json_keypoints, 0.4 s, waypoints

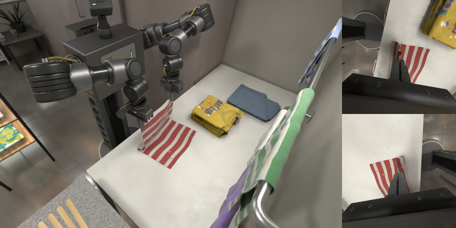R 435 -168 1020, 0 0 -100, -100 -9 0, 2. L 413 81 1007, 0 0 -100, 100 9 0, 2. Base. Camera 852 -518 1649, -41 56 -72, 78 62 4
{"right": {"points": [434.9, -167.9, 1139.7, 446.2, -167.0, 1019.7, 424.5, -169.1, 1019.7]}, "left": {"points": [412.3, 81.4, 1126.8, 424.0, 82.1, 1006.9, 401.7, 80.1, 1006.7]}, "base": [0.0, 0.0, 0.000]}

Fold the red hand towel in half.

{"right": {"points": [394.4, -171.9, 1158.8, 404.2, -171.2, 1038.8, 384.2, -173.1, 1038.8]}, "left": {"points": [371.3, 76.8, 1144.3, 381.3, 77.4, 1024.4, 361.4, 75.7, 1024.3]}}
